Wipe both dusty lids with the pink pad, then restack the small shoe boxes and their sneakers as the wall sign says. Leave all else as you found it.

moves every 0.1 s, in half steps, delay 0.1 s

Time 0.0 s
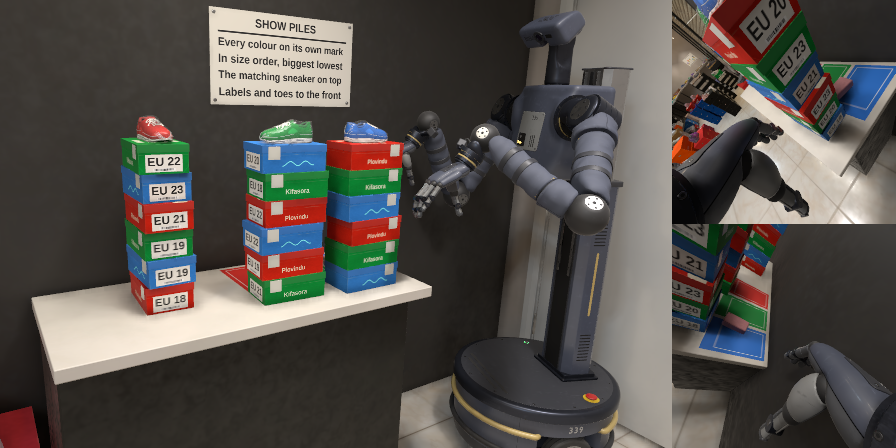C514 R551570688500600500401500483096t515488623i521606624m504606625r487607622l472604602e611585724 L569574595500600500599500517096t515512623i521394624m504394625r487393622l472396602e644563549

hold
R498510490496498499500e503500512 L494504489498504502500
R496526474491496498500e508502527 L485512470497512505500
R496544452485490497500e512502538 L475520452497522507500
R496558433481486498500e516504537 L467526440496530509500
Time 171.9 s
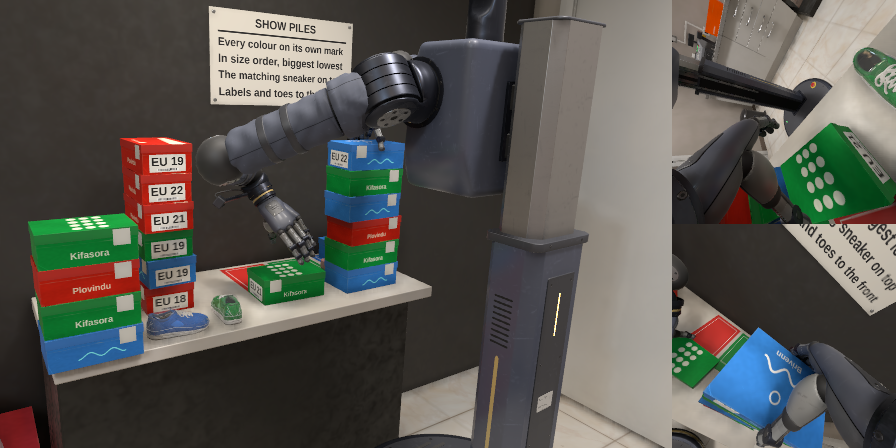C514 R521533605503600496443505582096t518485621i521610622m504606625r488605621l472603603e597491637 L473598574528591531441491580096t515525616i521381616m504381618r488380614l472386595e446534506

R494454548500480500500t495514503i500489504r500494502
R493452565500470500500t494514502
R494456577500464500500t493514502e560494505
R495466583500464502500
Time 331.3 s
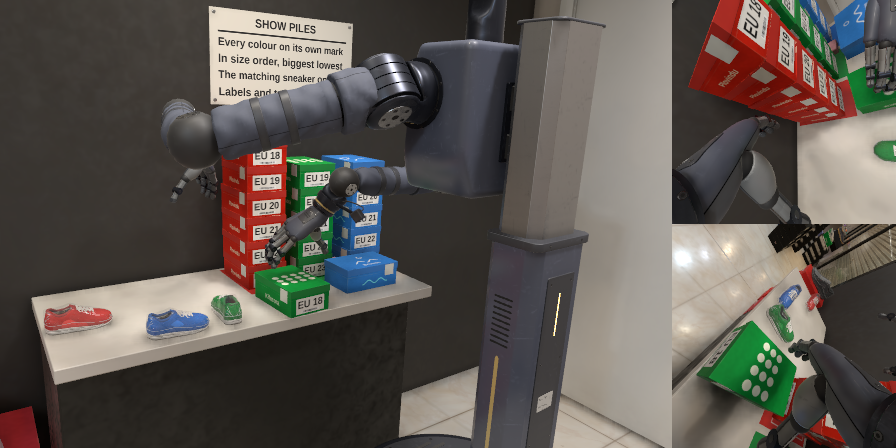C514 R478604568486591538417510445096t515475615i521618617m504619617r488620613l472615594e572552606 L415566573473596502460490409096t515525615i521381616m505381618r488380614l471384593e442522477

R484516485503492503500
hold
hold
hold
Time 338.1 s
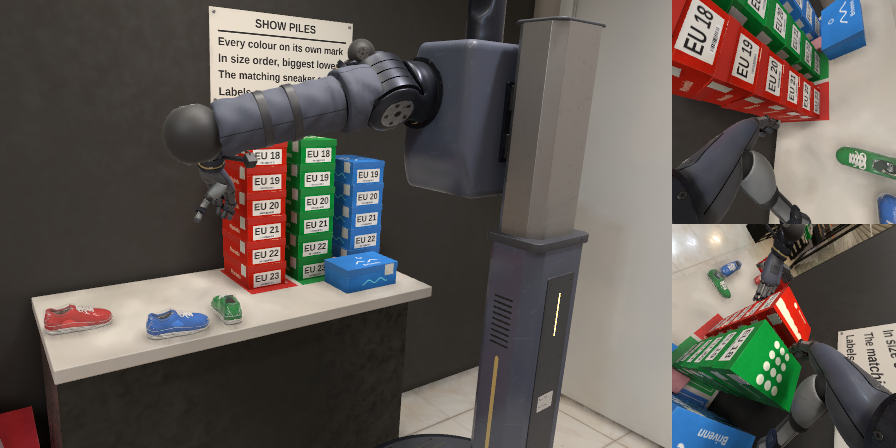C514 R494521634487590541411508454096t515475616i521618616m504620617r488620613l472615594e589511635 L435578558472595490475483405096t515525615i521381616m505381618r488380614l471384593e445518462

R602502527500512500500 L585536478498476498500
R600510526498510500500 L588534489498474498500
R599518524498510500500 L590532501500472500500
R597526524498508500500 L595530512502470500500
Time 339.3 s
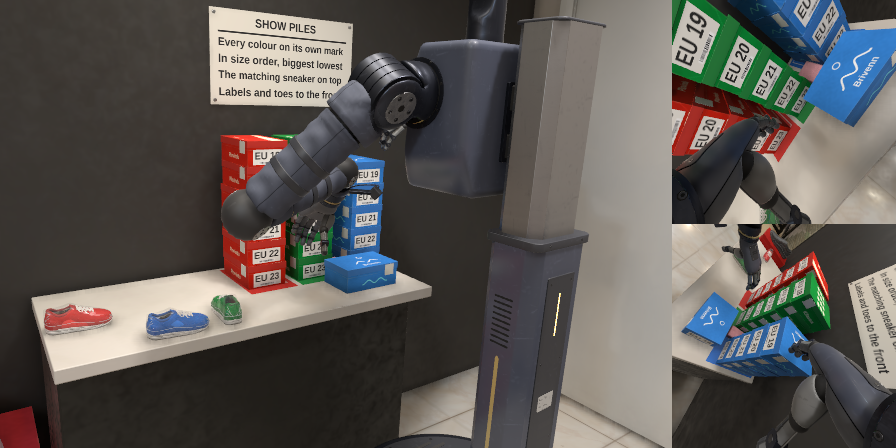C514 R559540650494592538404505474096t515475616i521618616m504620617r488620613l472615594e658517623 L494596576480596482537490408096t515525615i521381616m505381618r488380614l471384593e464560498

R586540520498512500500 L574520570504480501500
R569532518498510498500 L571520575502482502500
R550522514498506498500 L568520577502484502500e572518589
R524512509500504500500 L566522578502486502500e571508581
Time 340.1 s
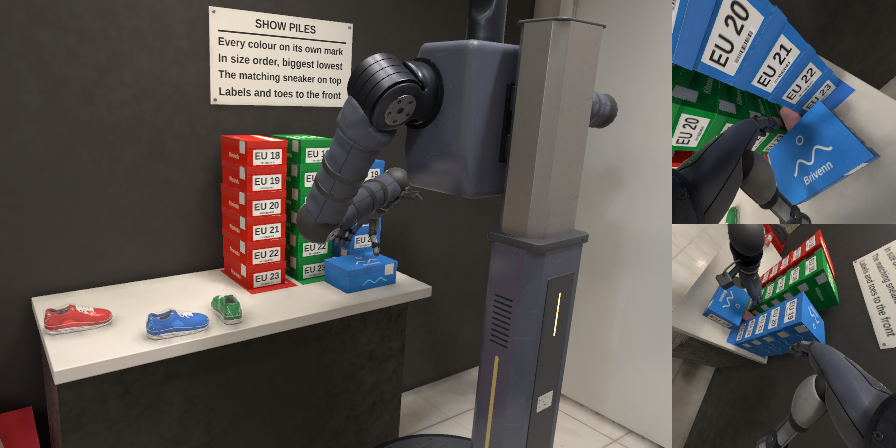C514 R576548655497593537402504481096t515475616i521618616m504620617r488620613l472615594e673506612 L521605606482596479557493418096t515525615i521381616m505381618r488380614l471384593e494568532

L505502505
hold
hold
L498522498
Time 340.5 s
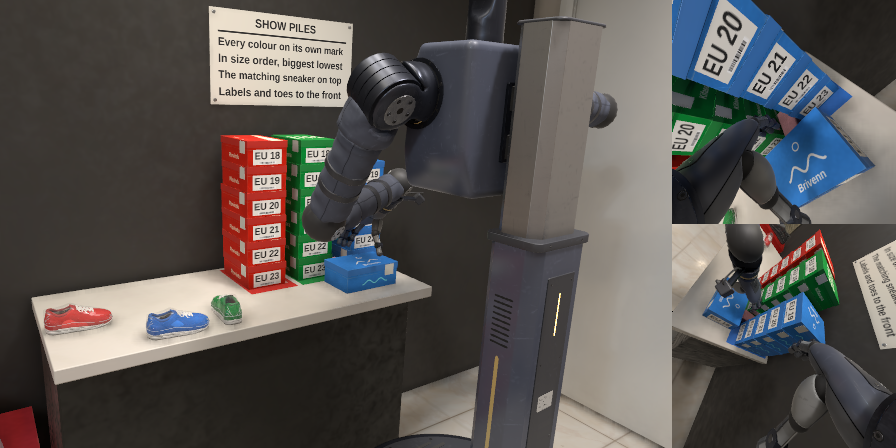C514 R576548654497593537402505481096t515475616i521618616m504620617r488620613l472615594e673506612 L522605607482596480557493418096t515525615i521381616m505381618r488380614l471384593e495567533

L498544500t500498502i500503503m499505503r500505503l500504503
L500546500t500495503i500504503r500506504l500504504
L500538500i500505504m500506504l500504503
L500528500i500507504m500505503r500505503l500504503
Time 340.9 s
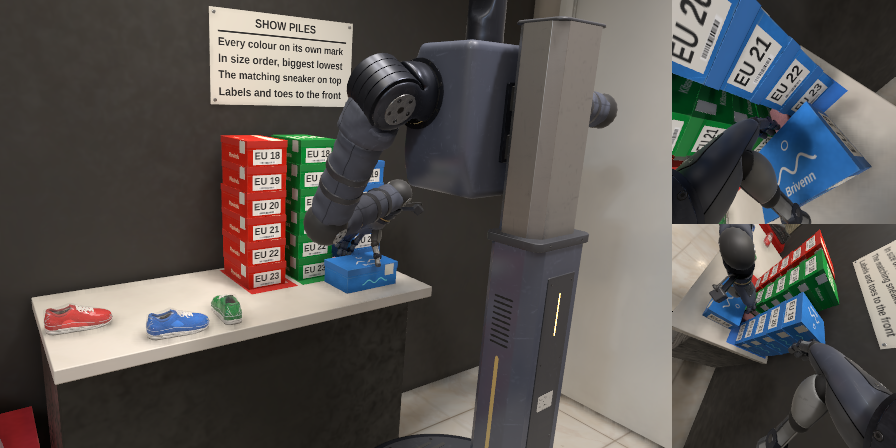C514 R576548655497593537402505481096t515475616i521618616m504620617r488620613l472615594e673506612 L521614607482596479557493418096t515522618i521385619m504386621r488385617l471388596e497569530

L500516500i500507504m500505503r500506503l500505504
L502508498t500498501i500502501m500505503r500505503l500505504
Lt501502499m500505502r499505503l500505503
Lm500506502r499505502l501506504
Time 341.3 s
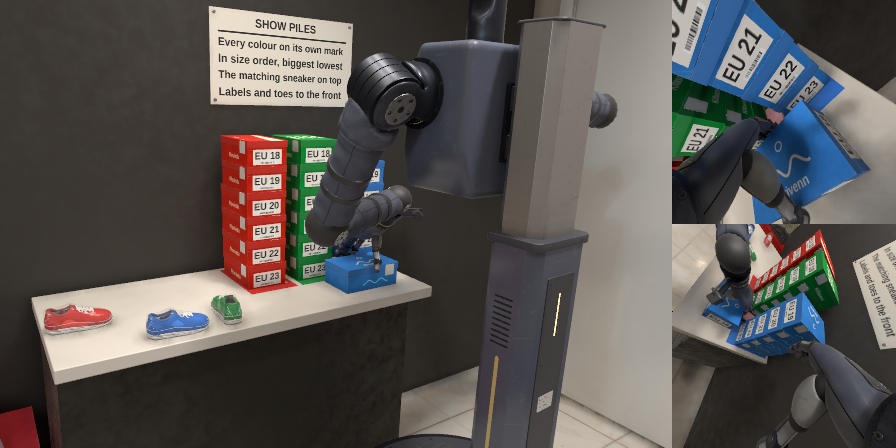C514 R576548655497593537402505481096t515475616i521618616m504620617r488620613l472615594e673506612 L521616607482596480557494418096t514520618i520386620m504392625r488391621l472394601e497570530

Li501503501m500500499l500503502
Lt500492503i500506503m500501500
Lt500484505i500508503m500502500
L498498500t500480506i500510504m500504501r501503501
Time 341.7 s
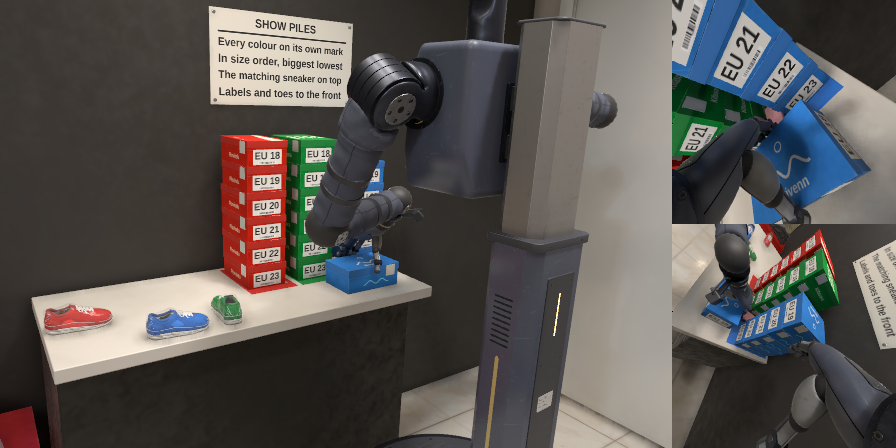C514 R576548654497593537402505481096t515475616i521618616m504620617r488620613l472615594e673506612 L522616607482596480557493418096t515518619i521387621m504393625r487394622l472397603e497570530

L498492500t500485504i500513504m500505501r501504501
L498480500502502500500m500506501r500505501
L503460497502510500500t499489502e480490502
L509440492500520500500t497489502r500506501
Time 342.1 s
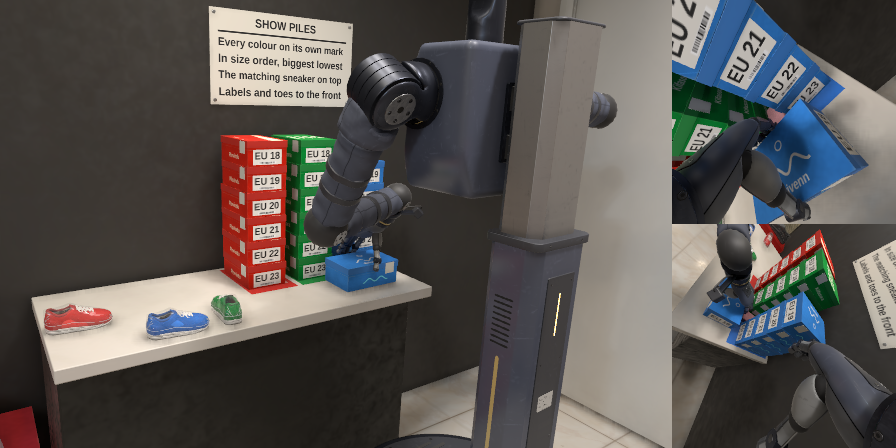C514 R576548655497593537402505481096t515475616i521618616m504620617r488620613l472615594e673506612 L522612606482596481554493416096t517515621i521389621m504393625r487394622l472397603e495569530

L514430487500528500500
L515428483500534500500
L515428484500536500500
L515430484500536500500
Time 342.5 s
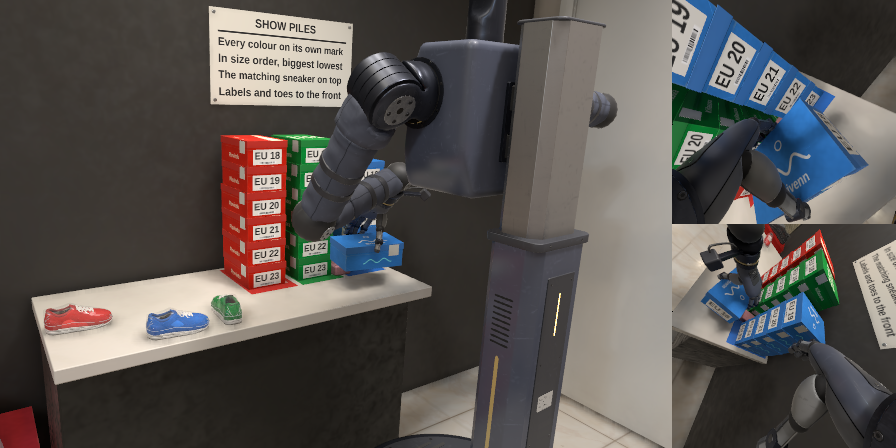C514 R576548655497593537402505481096t515475616i521618616m504620617r488620613l472615594e673506612 L525596603478596486532494405096t517515621i521389621m504393625r487394621l472397603e488566530

L517426486500536500500t496490502m500507501r501507502e470476515
L520424488498536500500e472472520
L520420490498536500500
L520416490500536500500
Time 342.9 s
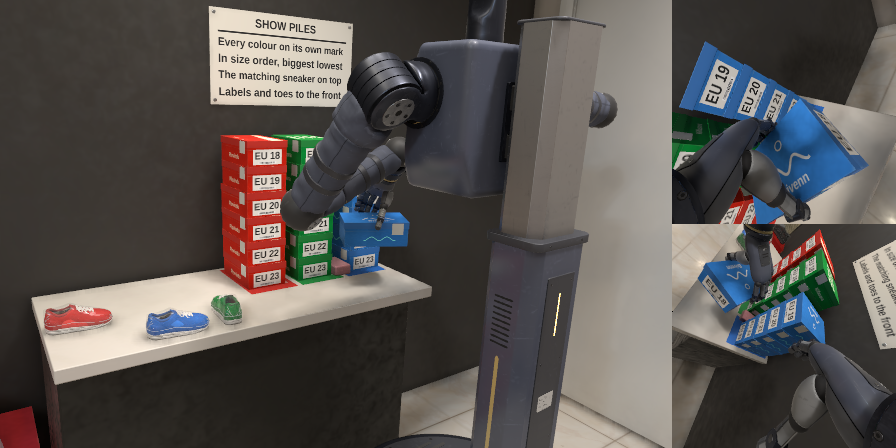C514 R576548655497593537402505481096t515475616i521618616m504620617r488620613l472615594e673506612 L529579601474596492504493400096t516516621i521390621m504393625r488394622l472397603e482560534

L523410493500536500500e466442544
L523404495500536500500t496490502m501506501r500506501e451410560
L522400499500536500500e452392561
L522398506498536498500e459382556
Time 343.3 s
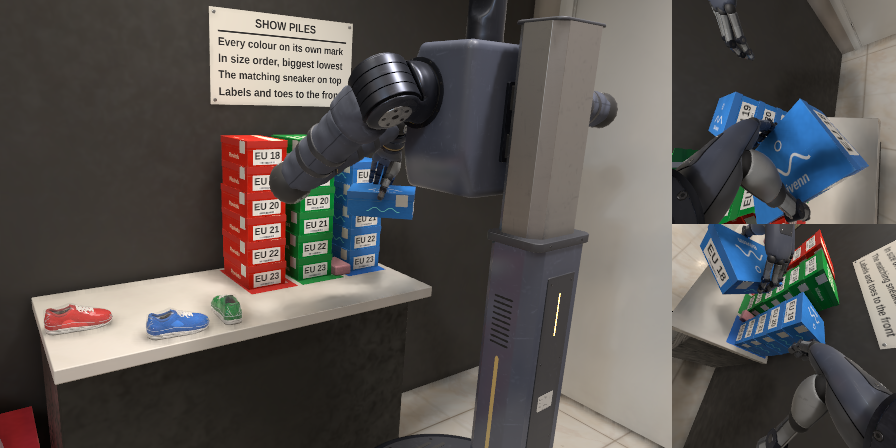C514 R576548655497593537402505481096t515475616i521618616m504620617r488620613l472615594e673506612 L534556600473596502472494404096t516516621i521390621m505393625r488394622l472397603e474543545

L519396514498534498500e463374547
L515396521500534498500e468374533
L506402538500534498500t496491501i500510503r500507502e478398521
L495410552500534498500e495434515
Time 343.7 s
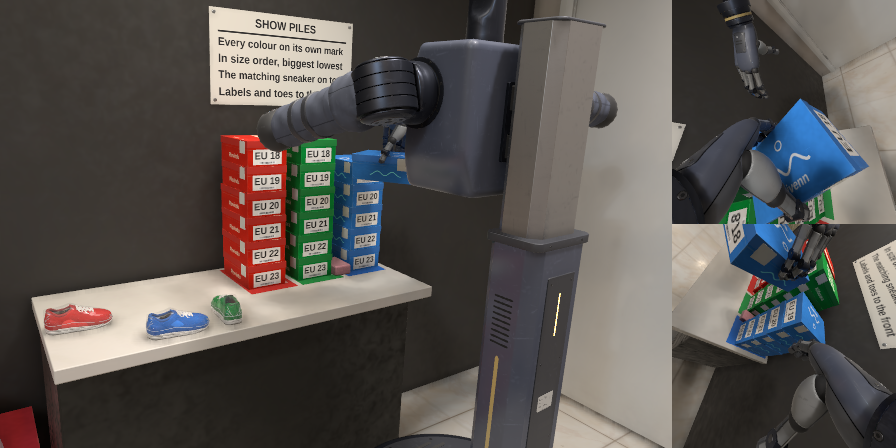C514 R576548655497593537402505481096t515475616i521618616m504620617r488620613l472615594e673506612 L537536605474596507450493414096t515516621i521390621m505393625r488394622l472397603e468517553

L482428569500534498500
L471448584500532500500
L460470590502526500500
L455484594502524500500
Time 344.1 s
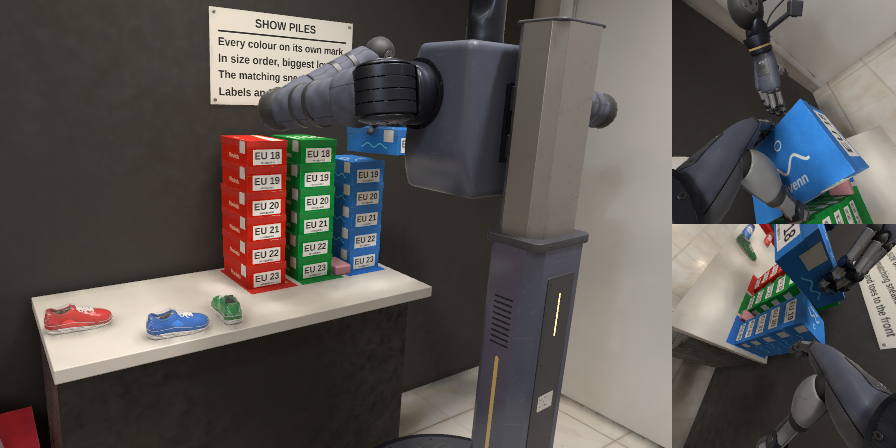C514 R576548655497593537402505481096t515475616i521618616m504620617r488620613l472615594e673506612 L531524623477596513431493428096t515515620i521391621m505393625r488394622l472397603e469510556

L451498594502522500500
L450506592502520500500
L449516589502516502500t498492502m499507501
L453522584502514502500
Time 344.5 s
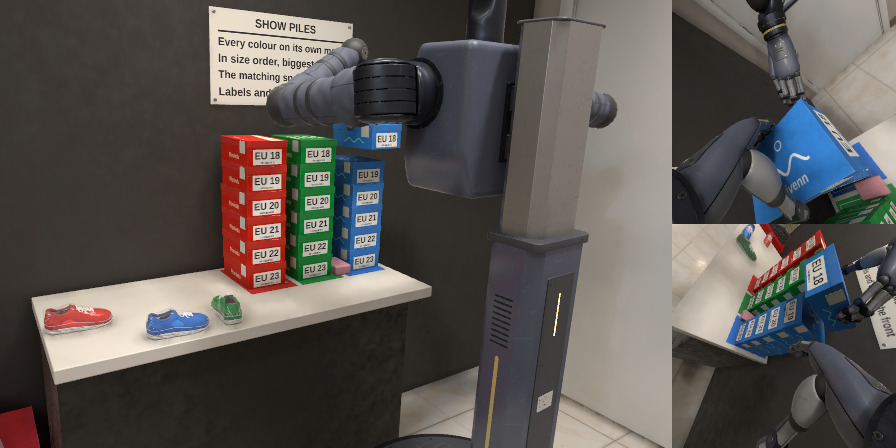C514 R576548655497593537402505481096t515475616i521618616m504620617r488620613l472615594e673506612 L520526644479597516421493439096t515516620i521391621m505394625r488394622l472397603e475508560

L464526563500512500500e529486518
L476526540e515480511
L488516519502502502500e505490505
Le500498502
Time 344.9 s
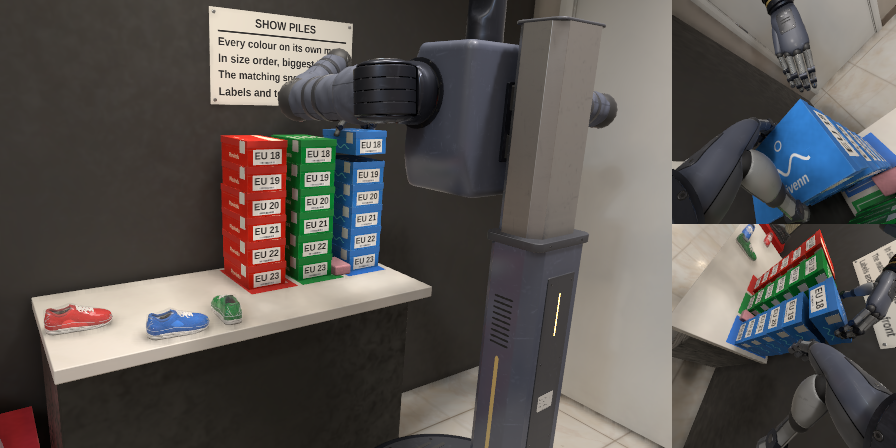C514 R576548655497593537402505481096t515475616i521618616m504620617r488620613l472615594e673506612 L515531654480597517417493444096t515516621i521391622m504394625r487394622l472397603e479505563

L500500498
hold
L500500498
L502508498
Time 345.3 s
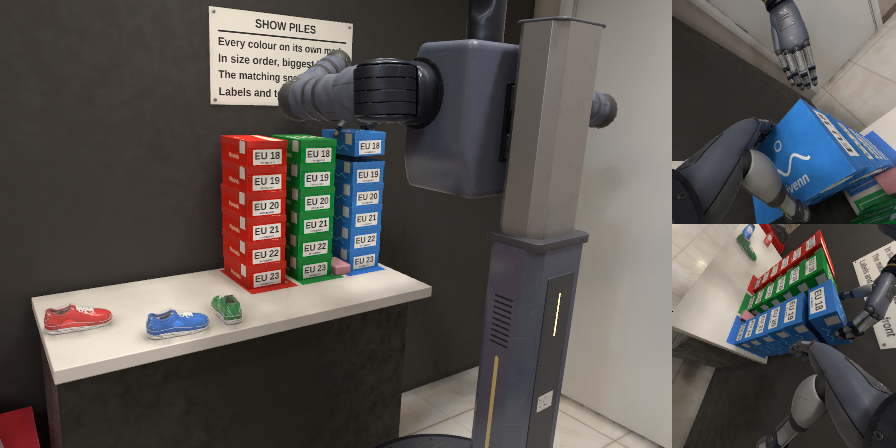C514 R576548655497593537402505481096t515475616i521618616m504620617r488620613l472615594e673506612 L514531654480596518417493444096t515516621i521391622m504394625r487394622l472397603e479505563

L500516498500502500500t499493501i500506502m500505501r500505501e495504497
L500516500t500498501i500502501m500502501r500502501e495502495
L500508500t500501500i500499500m500499500r500499500l500499500e498500498
L500504498t499502499i500498499m500498499r500498499l500498499
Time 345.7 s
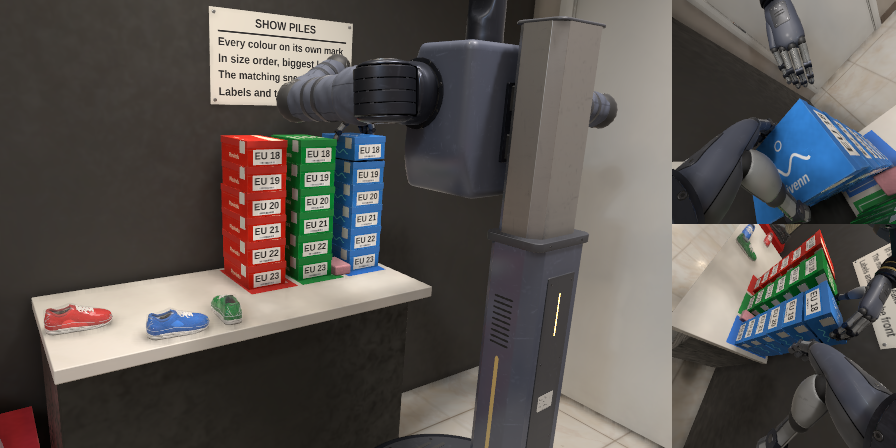C514 R576548655497593537402505481096t515475616i521618616m504620617r488620613l472615594e673506612 L514534654480596518417493445096t516519620i521389621m504393625r487393622l472397603e478506562

L500502498t499502498i500497498m500496498r500496498l500497498
L500502500t501503498i500497498m500496498r500496498l499494496
Lt500507495i500491494m500489493r500489493l500489492
Lt498505498i500494496r500490493
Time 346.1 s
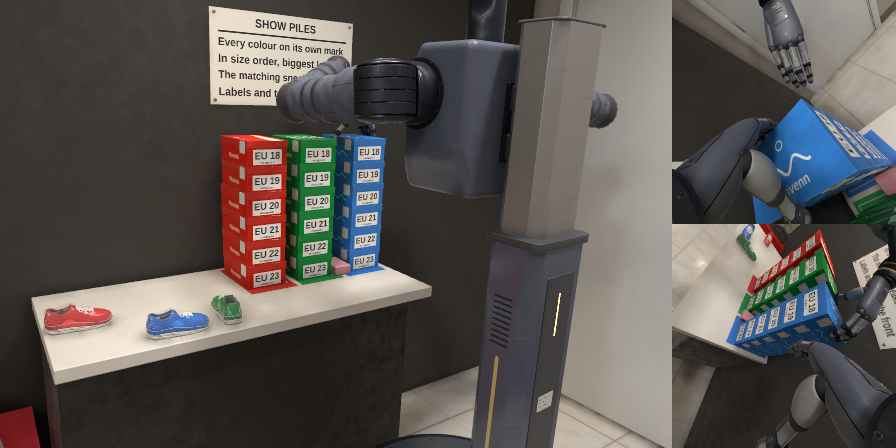C514 R576548655497593537402505481096t515475616i521618616m504620617r488620613l472615594e673506612 L514535654480596518417493445096t516523617i521384618m504387622r487388619l472392600e478506562

Lt496502498i500497498
L500496498t499500500l500496497
L499478494t501500500
L497458488t502498501i500503502m500504503r500503503l500504503
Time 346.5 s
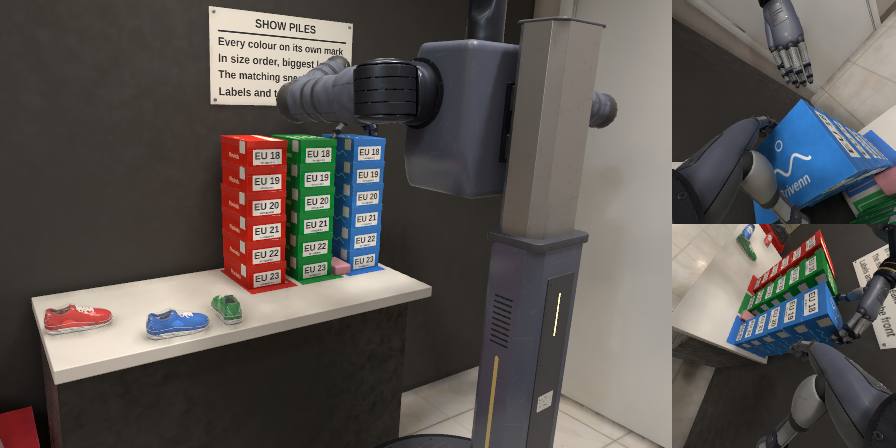C514 R576548655497593537402505481096t515475616i521618616m504620617r488620613l472615594e673506612 L514533653480596518417493445096t514525616i521381616m504380617r487380613l472385594e478506562

L492450463499498496500t501488506i500511507m500512507r500511507l500511508
L484452436498496492500t500488507i500511507m500512507r500512507l500511508
L476462415497494488500i500512506m500512505r500513505l500512507
L471476404497492488500t500494503i500512504m500512502r500511502l500510505
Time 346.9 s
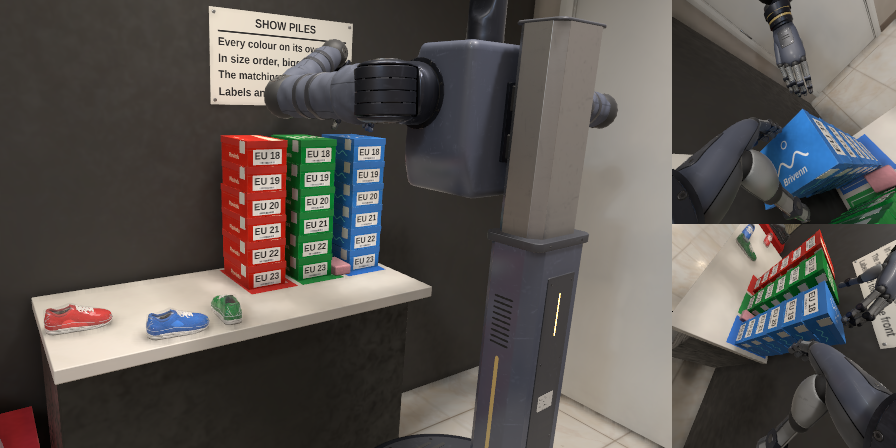C514 R576548655497593537402504481096t515475616i521618616m504620617r488620613l472615594e673506612 L512523641485597517418497443096t515514622i521393623m504393624r487393621l473399604e467505555

L470486400496492489500t500489502i500510502m500511501r500511501l500510504e427516428
L472492398496492489500t500488502i500509501m500512500r500513500l500504502
L472498398496490489500t500490501i500511500m500511500r500511500l500502501
L468504398496490489500t500490500i500505500m500505500r500505500l500502501
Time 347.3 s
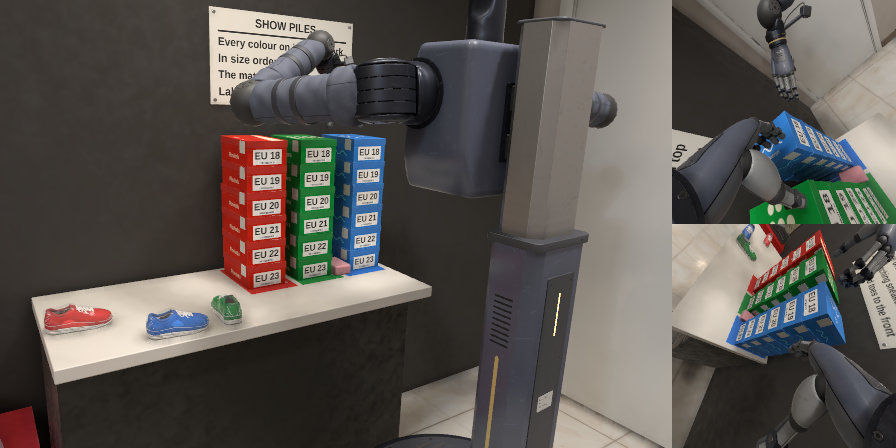C514 R576548655497593537402504481096t515475616i521618616m504620617r488620613l472615594e673506612 L505521618492599515422503437080t515502625i521406625m504408625r487409621l473407608e452509538

L464510399498488490500t500496500i500505500m500503500r500502500
L462516400498488492500t500504500i500494500m500493500r500492500l500494498
L461522404497486495500t500515499i500486499m500484500r500486500l500489495
L458528409496484499500t500521494i500478494m500477496r500480496l500485492
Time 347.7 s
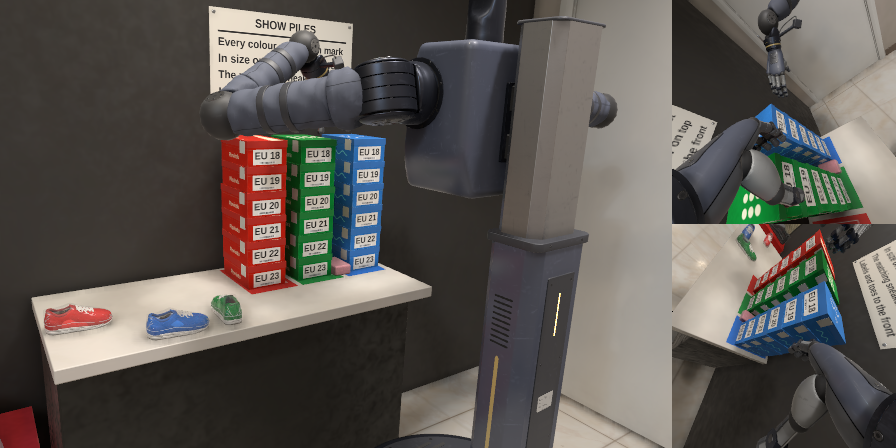C514 R576548655497593537402504481096t515475616i521618616m504620617r488620613l472615594e673506612 L497524596496599514429507430087t515504625i521403625m504403626r487402622l473404607e443515517

L455536414497484503500t500519492i500480492m500478492r500478492l500483489
L450544419497482505500t501515492i500486492m500487493
L448552427495480507500t500507496m500493496
L445558434494480510500t498504497
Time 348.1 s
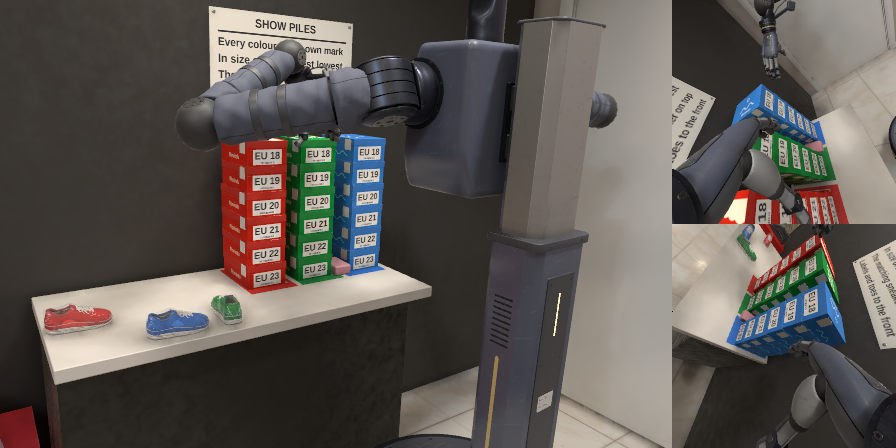C514 R576548654497593537402505481096t515475616i521618616m504620617r488620613l472615594e673506612 L485535576490599510441502419096t515525617i521382616m504381618r487381614l474390598e439517492

L443564443494478511500t498502498m500499499
L442568451495476513500t500500499
L441572455495474513500
L439572456495472513500
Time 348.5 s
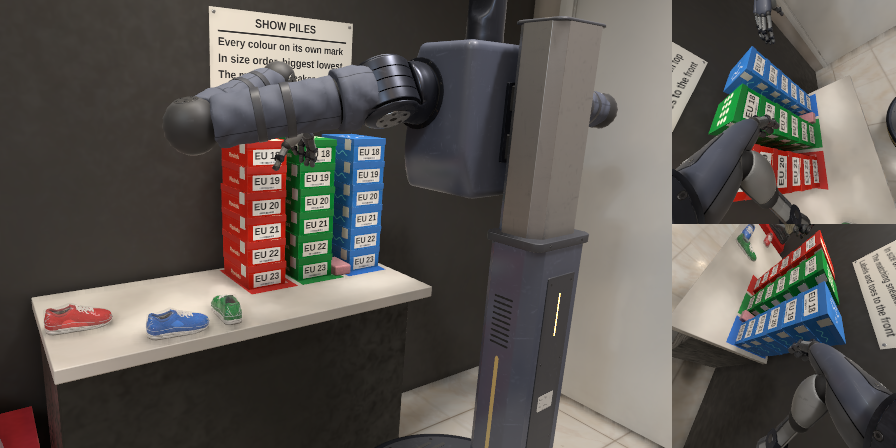C514 R576548655497593537402504481096t515475616i521618616m504620617r488620613l472615594e673506612 L473548566480598504456495411096t514525615i521381616m504381617r487381614l474390598e441516472

L439572456496472511500
L439572456496472509500
L439572456497470507500
L439570456499468506500
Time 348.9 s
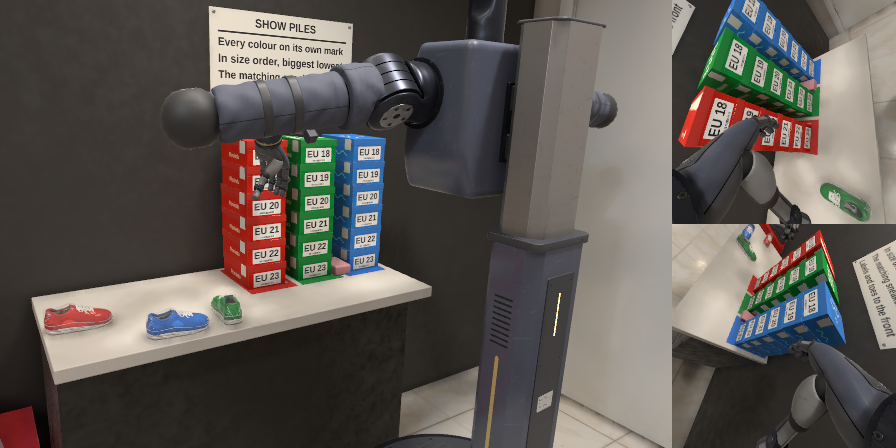C514 R576548655497593537402505481096t515475616i521618616m504620617r488620613l472615594e673506612 L457567555473596495481489402096t515525616i521381616m504381617r487381614l474390598e445511458

L439568454499468506500
L439568452501468504500l499497497
L438568450501466504500
L438566448503466503500t500498502i500503503m500504503r500504503l498505504
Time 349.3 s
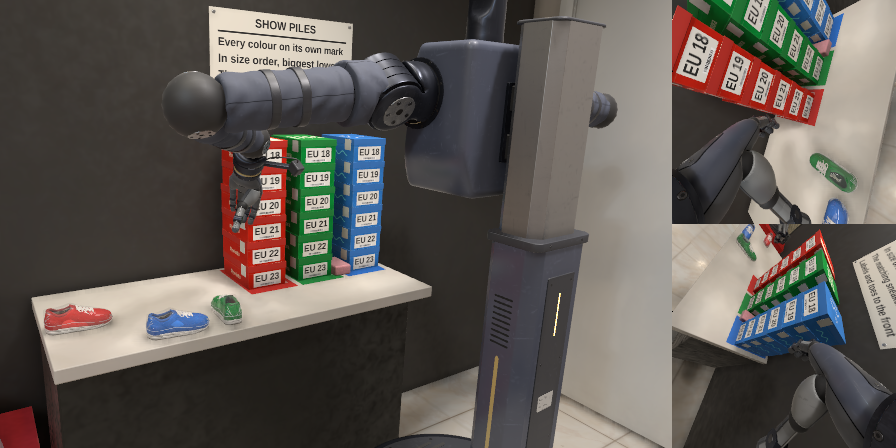C514 R576548654497593537402505481096t515475616i521618616m504620617r488620613l472615594e673506612 L445580545472595489503489401096t515525616i521381616m504381617r487381614l474390598e448507451

L438564448504466501500t500489507i500511508m500511508r500512507l499514509
L439564446504466501500t500488507i500512508m500512508r500512507
L439564444505466503500t501490505i500516506m500513505r500512505
L438564442507466503500t501488503i500515503m500514501r500511502l500508503
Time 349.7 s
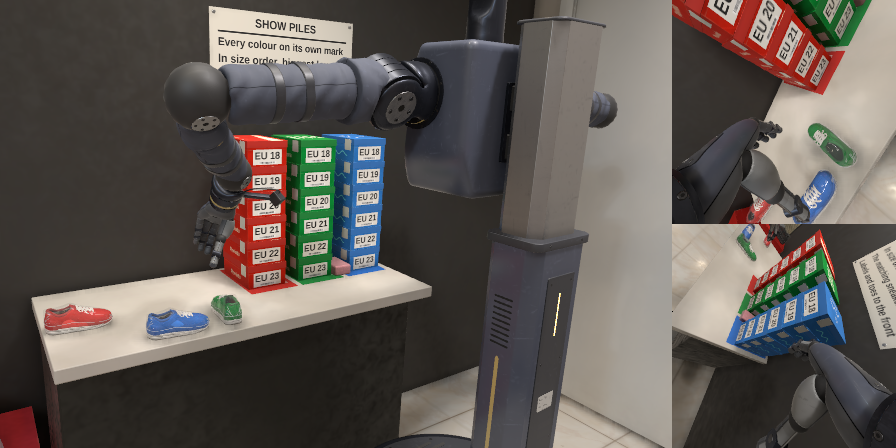C514 R576548655497593537402505481096t515475616i521618616m504620617r488620613l472615594e673506612 L431595532474596485529493405096t515514622i521395624m504393625r487393621l473403606e450504448

L440562441509466502500t500487502m500512500r500512500
L443556443509468502500i500511500m500512500r500511500l500502501
L453544453507474503500t500489500i500505500m500505500r500510500l500501501
L468532466504480501500t500496500i500505500m500505500r500505500
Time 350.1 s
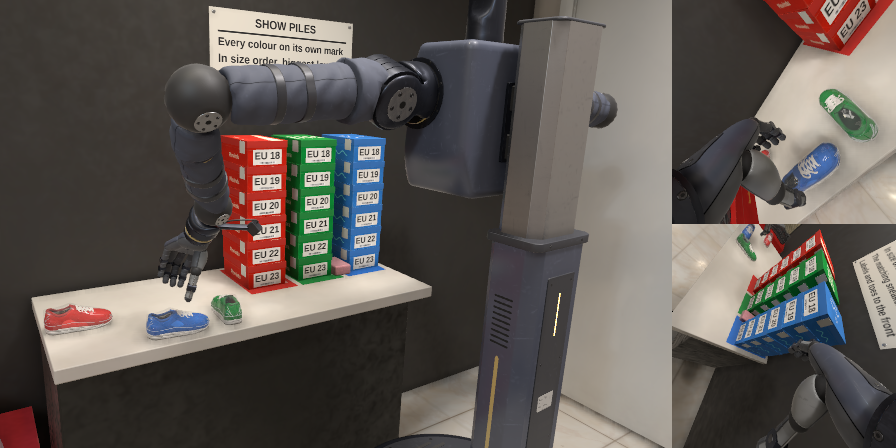C514 R576548654497593537402505481096t515475616i521618616m504620617r488620613l472615594e673506612 L418608519477596485552499415074t515498625i521409625m504408625r487409622l473408608e450505447

L484516485t500496500i500503500m500503500r500503500
L495504497500496502500t500498500m500501500
Lt500491500i500505500m500502500
L502500502500500500500t500498500i500502500m500501500
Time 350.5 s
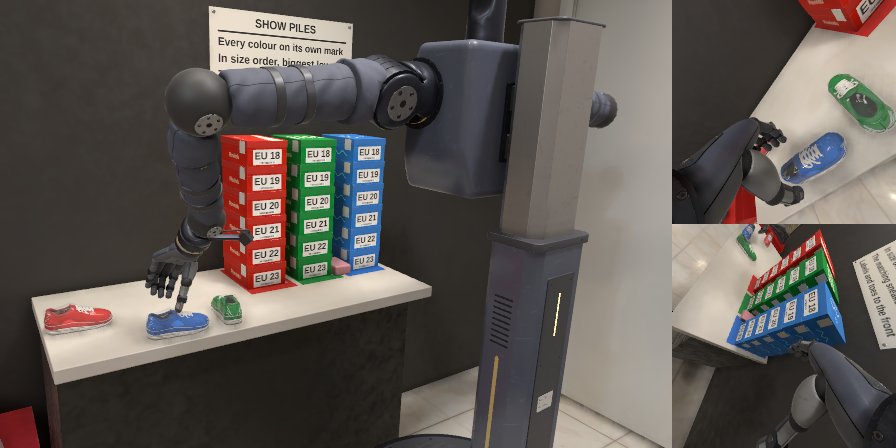C514 R576548655497593537402505481096t515475616i521618616m504620617r488620613l472615594e673506612 L417609518477596485555500416068t515494625i521413625m504410625r487411622l473409609e450506448

L500504500t500501500i500499500
L498526500
L497548503500498500500
L497552503
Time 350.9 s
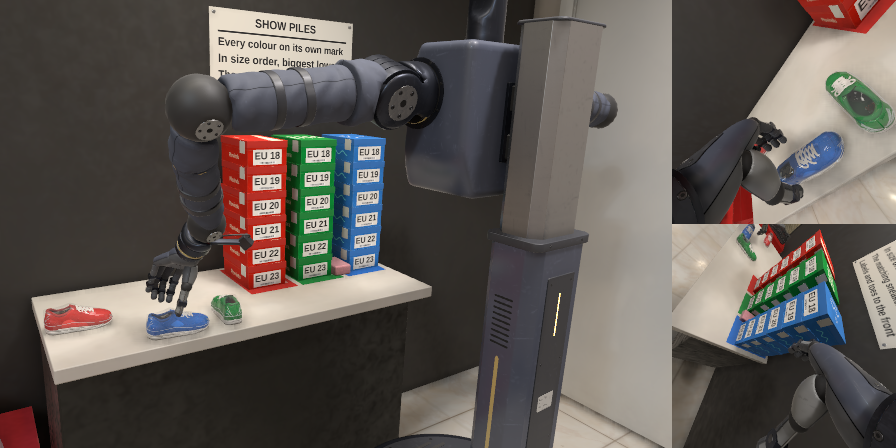C514 R576548654497593537402505481096t515475616i521618616m504620617r488620613l472615594e673506612 L417615518477596485555500417068t515495625i521412625m504411625r487411622l473409609e450511449

L498544500t500497500i500504500m500504500r500504500l500505501
L500532498t500496500m500505500r500505500e497520513
L502520498t500496500l500503500
L500508502t500496500i500502500m500501500
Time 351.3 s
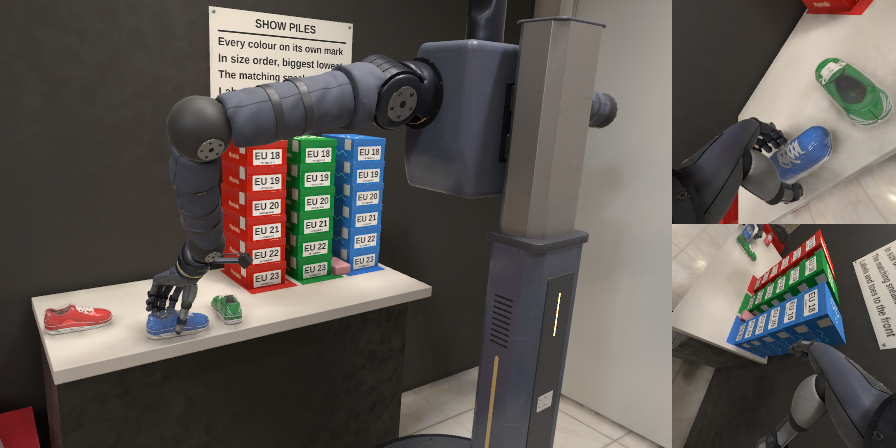C514 R576548654497593537402505481096t515475616i521618616m504620617r488620613l472615594e673506612 L416622518477596485555500417061t515491625i521416625m504416625r487415622l473414610e449516452

Lt500499500i500501500m500501500
Lt500496500i500503500m500502500
Li500504500m500504500r500504500l500504500
Lt500496500i500505500m500505500r500505500l500505500
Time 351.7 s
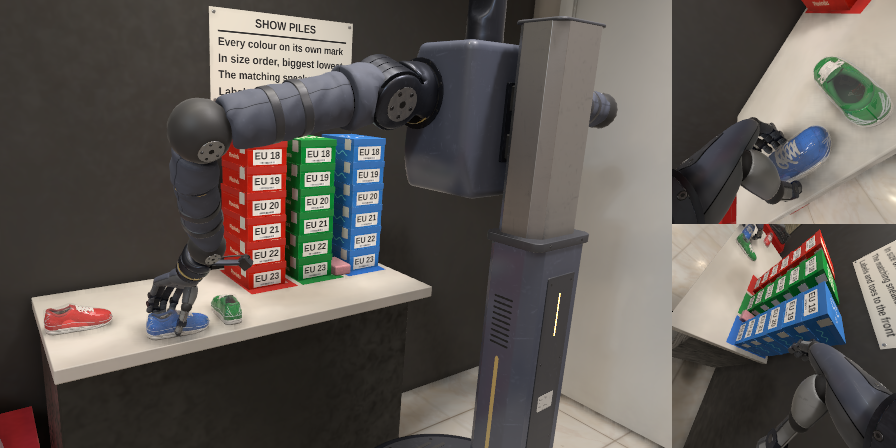C514 R576548654497593537402505481096t515475616i521618616m504620617r488620613l472615594e673506612 L417623518477596485555500417055t515488625i521419625m504418625r487416622l473415609e449516452

Lt500496500i500505500m500505500r500505500l500505500
Lt500496500i500505500m500505500r500505500l500505500
Lt500496500i500505500m500505500r500505500l500505500
Lt500501500i500501500m500505500r500505500l500505500
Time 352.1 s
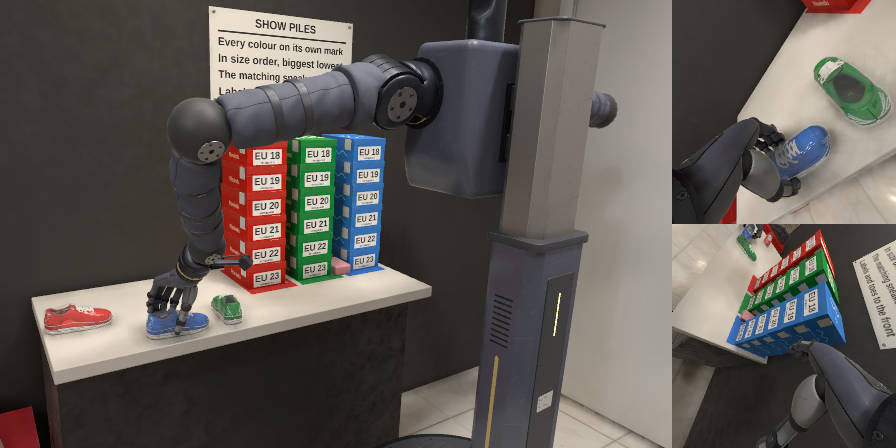C514 R576548655497593537402505481096t515475616i521618616m504620617r488620613l472615594e673506612 L417623518477596485555500417046t515485625i521424625m504424625r487423622l473422609e449516452

Li500499500m500505500r500505500l500505500
Lt500497500i500502500m500500499r500505500l500505500
Lt500489498i500505499m500500499
Lt501483497i500508499m500501499
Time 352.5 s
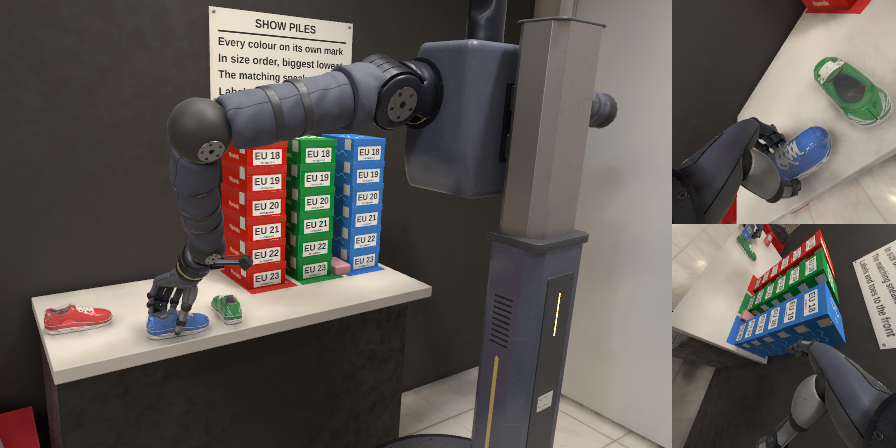C514 R576548655497593537402505481096t515475616i521618616m504620617r488620613l472615594e673506612 L417623518477596485555500417045t515485625i521425625m504425625r487428622l473428609e449516452

Lm500503500r500502499
Li500509499m500505499r500503499
Lt500486498
hold
hold
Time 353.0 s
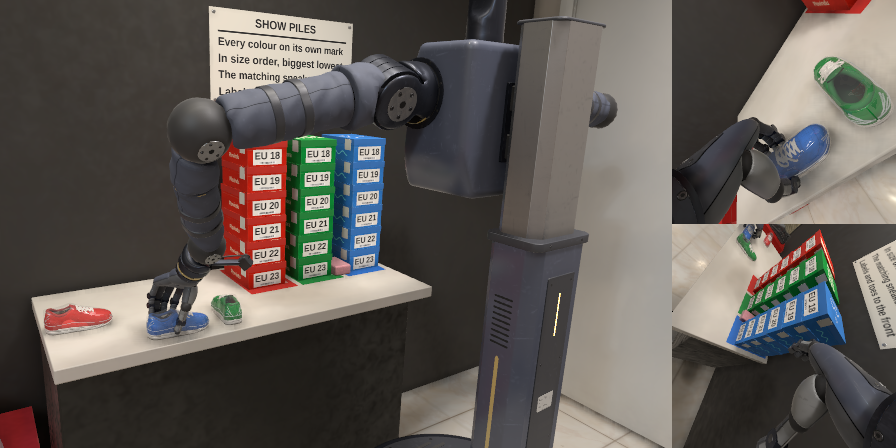C514 R576548655497593537402505481096t515475616i521618616m504620617r488620613l472615594e673506612 L417623518477596485555500417043t516483624i521425625m504426625r487429622l473428609e449516452

L500490500
L500476502
L499452506500504500500
L500428510500508500500
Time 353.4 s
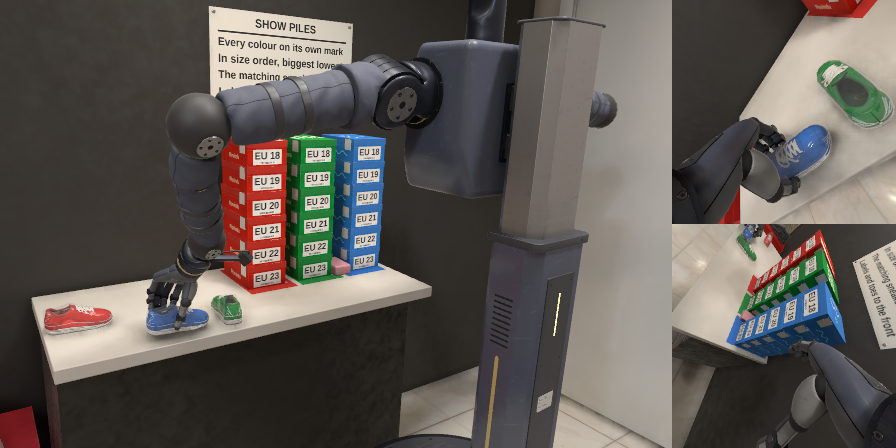C514 R576548655497593537402505481096t515475616i521618616m504620617r488620613l472615594e673506612 L417617519477596485554500416043t516483624i521425626m504426625r487429621l473428609e449512450

L499408516500512500500
L501396522500516500500
L503392524500518500500
L504394528500520500500
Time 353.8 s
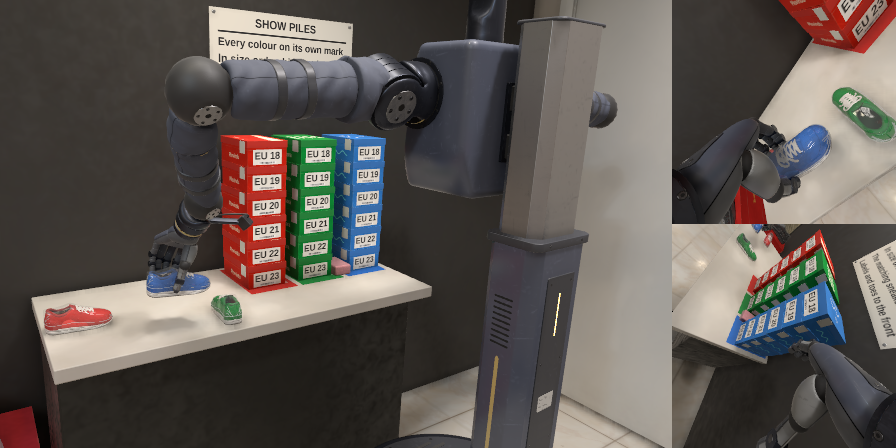C514 R576548655497593537402505481096t515475616i521618616m504620617r488620613l472615594e673506612 L417595523475596488545500411043t516483624i521425626m504426625r487429621l473428609e451499445

L506396529500522500500t499485498
L509396533500522498500
L512398536500524498500
L516400537500524500500
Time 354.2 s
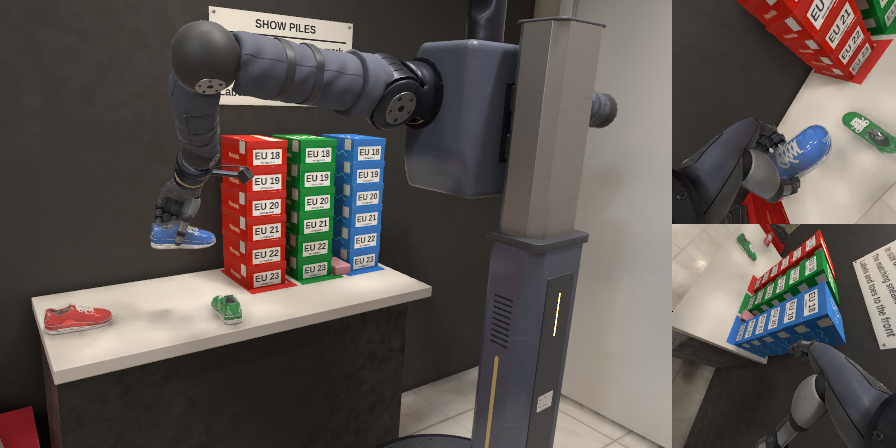C514 R576548654497593537402505481096t515475616i521618616m504620617r488620613l472615594e673506612 L418572531474596492529500404043t515483624i521425626m504426625r487429621l473428609e455489442

L521402540500526500500
L521404542500526500500
L524406546500528500500
L529408551500528498500
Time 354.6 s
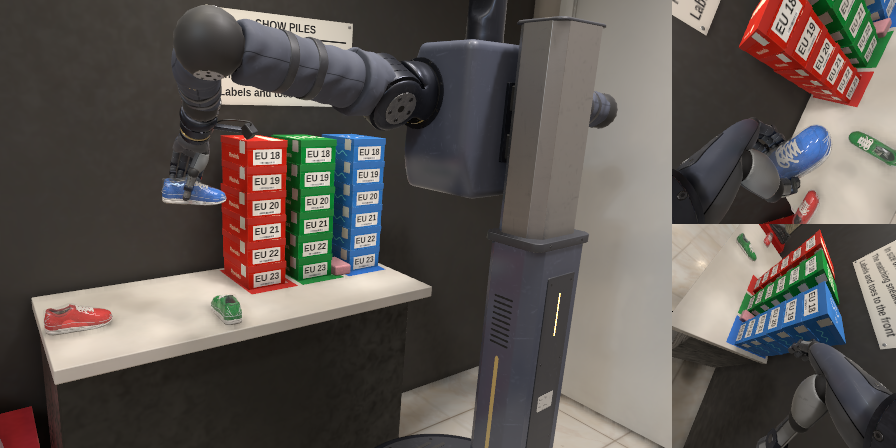C514 R576548654497593537402505481096t515475616i521618616m504620617r488620613l472615594e673506612 L423550541472596497509500400043t515483624i521425626m504426625r487429621l473428609e455488442

L534412554500528498500
L537416559502528500500
L540424563502528500500e455600577
L545430566500528500500e453594606
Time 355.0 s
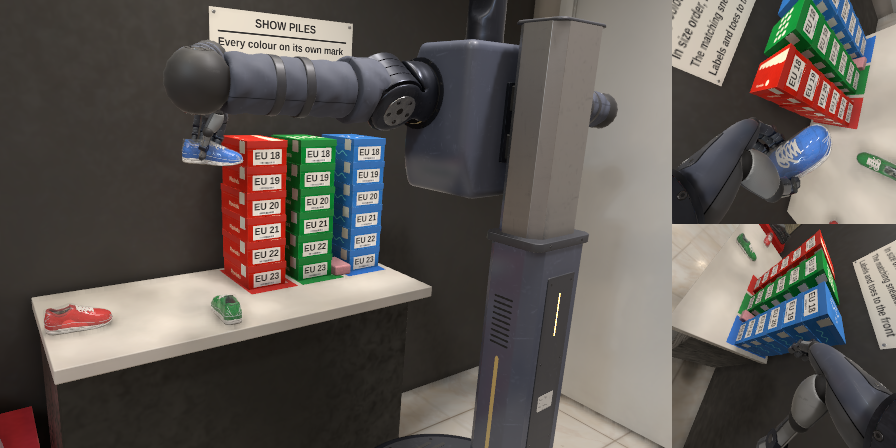C514 R576548654497593537402505481096t515475616i521618616m504620617r488620613l472615594e673506612 L432531554473596504487501401043t515483624i521425626m504426625r487429621l473428609e447505452

L550436571498528500500e458572619
L555444576498528500500
L558452580500526500500
L560458579500524500500
